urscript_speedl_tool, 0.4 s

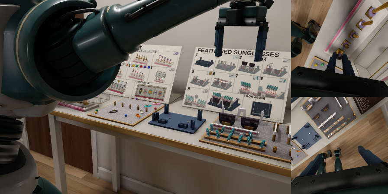R 248 80 680, 0 100 0, 61 0 -79, 110. L -269 316 1086, 0 100 0, 20 0 98, 19. Base. Camera 376, 0 28 96, 100 -1 0

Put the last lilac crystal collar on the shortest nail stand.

speedl(in_tool([0.000, 0.000, 0.000, 0.00, 0.00, 0.00]), a=5) # right
rq_move(0) # right
speedl(in_tool([-0.001, -0.001, 0.052, 0.00, 0.00, 0.00]), a=5) # left
rq_move(230) # left
set_base([0.000, 0.000, 0.000])
